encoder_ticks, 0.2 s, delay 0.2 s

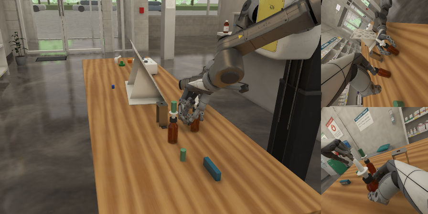R joints 26 8 -47 86 -142 30 -122, 494 243 54, -17 86 -48, 98 19 0, 31, tips 14 25 134, 25 71 135, 7 74 135, -11 72 131. L joints 74 92 -98 114 133 -22 -85, 557 396 138, 35 0 -94, -19 98 -7, 20, tips 14 -26 135, 16 -76 136, 7 -47 79, -11 -43 71. Torso joints 761. Base. Camera 751 1196 500, -11 -92 -38, -99 12 1
2344,2141,1518,3028,431,2384,656,31,14,25,134,25,71,135,7,74,135,-11,72,131,2892,3094,932,3343,3567,1802,1086,20,14,-26,135,16,-76,136,7,-47,79,-11,-43,71,761,0,0,2048

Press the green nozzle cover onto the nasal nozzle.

2344,2142,1516,3025,433,2381,655,16,16,57,123,24,55,130,6,63,131,-10,68,130,2824,3055,934,3240,3619,1864,1055,20,14,-26,135,16,-75,136,7,-47,80,-11,-43,71,760,0,0,2048
